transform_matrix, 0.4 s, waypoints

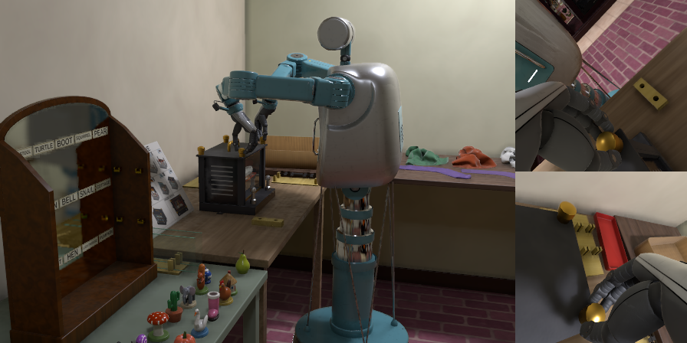R 413 -141 250, -13 16 -98, 62 -76 -21, 21, tips 16 28 125, 24 64 126, 7 65 125. L 411 143 251, 21 -1 -98, 98 0 21, 21, tips 15 -29 124, 24 -64 125, 6 -65 125. Base. Camera -249 2172 644, 28 -94 -22, -96 -28 0
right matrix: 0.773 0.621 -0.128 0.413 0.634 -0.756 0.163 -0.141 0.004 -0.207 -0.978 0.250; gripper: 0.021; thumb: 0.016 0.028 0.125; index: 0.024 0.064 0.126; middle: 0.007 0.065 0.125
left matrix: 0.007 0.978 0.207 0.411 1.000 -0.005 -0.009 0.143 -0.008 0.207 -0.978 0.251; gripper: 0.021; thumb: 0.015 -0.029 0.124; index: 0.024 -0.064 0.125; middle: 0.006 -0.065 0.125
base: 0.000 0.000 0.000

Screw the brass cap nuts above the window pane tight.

right matrix: 0.390 0.900 -0.194 0.414 0.921 -0.382 0.080 -0.140 -0.003 -0.210 -0.978 0.250; gripper: 0.025; thumb: 0.016 0.027 0.125; index: 0.024 0.066 0.126; middle: 0.007 0.066 0.125
left matrix: -0.458 0.869 0.186 0.412 0.889 0.449 0.093 0.142 -0.003 0.208 -0.978 0.251; gripper: 0.025; thumb: 0.016 -0.026 0.124; index: 0.025 -0.067 0.125; middle: 0.006 -0.068 0.126
